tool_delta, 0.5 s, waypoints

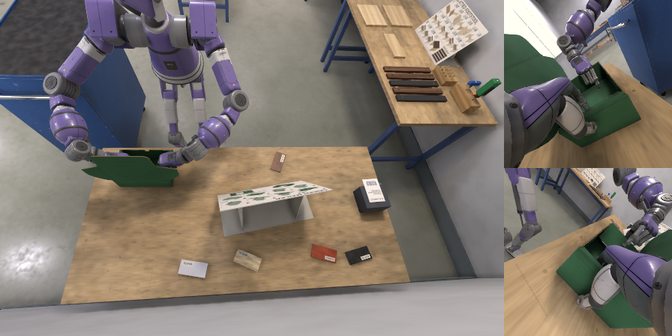R -515 1022 488, 8 99 -9, 97 -6 25, 30, tips 15 16 124, 15 78 125, 6 44 74, -10 40 66. L -308 964 472, -23 97 -2, 97 23 9, 15, tips 15 -27 123, 15 -70 124, 6 -44 68, -10 -41 60. Base. Camera 1039, 7 89 45, 100 -8 0

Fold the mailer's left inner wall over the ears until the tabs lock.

R503500510498501500499t501501501i500500500m500500500r500500500 L498503507477500500502t500503501i500501500m500500503r500501506 B500500500
